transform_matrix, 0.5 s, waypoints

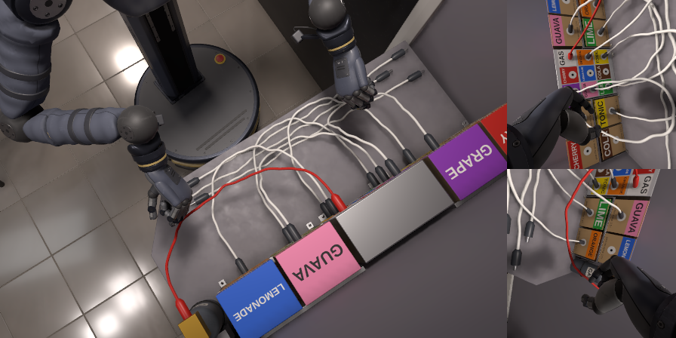R 457 -325 202, 29 -74 -61, 85 50 -20, 15, tips 15 26 124, 15 68 125, 6 43 74, -10 40 66, -21 39 59. L 535 201 193, 58 47 -67, -62 78 2, 14, tips 15 -26 124, 15 -68 125, 6 -43 74, -10 -41 66, -22 -39 60. Camera 638 -229 1117, -15 13 -98, 64 76 0
right matrix: -0.448 0.846 0.289 0.457 0.462 0.496 -0.735 -0.325 -0.765 -0.196 -0.613 0.202; gripper: 0.015; thumb: 0.015 0.026 0.124; index: 0.015 0.068 0.125; middle: 0.006 0.043 0.074; ring: -0.010 0.040 0.066; little: -0.021 0.039 0.059
left matrix: -0.531 -0.622 0.575 0.535 -0.404 0.783 0.474 0.201 -0.745 0.019 -0.667 0.193; gripper: 0.014; thumb: 0.015 -0.026 0.124; index: 0.015 -0.068 0.125; middle: 0.006 -0.043 0.074; ring: -0.010 -0.041 0.066; little: -0.022 -0.039 0.060

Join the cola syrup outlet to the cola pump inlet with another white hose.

right matrix: -0.038 0.999 0.032 0.404 0.673 0.049 -0.738 -0.304 -0.738 -0.006 -0.674 0.134; gripper: 0.014; thumb: 0.015 0.025 0.124; index: 0.015 0.067 0.125
left matrix: -0.203 -0.944 0.259 0.489 -0.664 0.327 0.673 0.312 -0.720 -0.035 -0.693 0.132; thumb: 0.015 -0.027 0.124; middle: 0.006 -0.044 0.074; ring: -0.010 -0.041 0.065; little: -0.021 -0.039 0.060
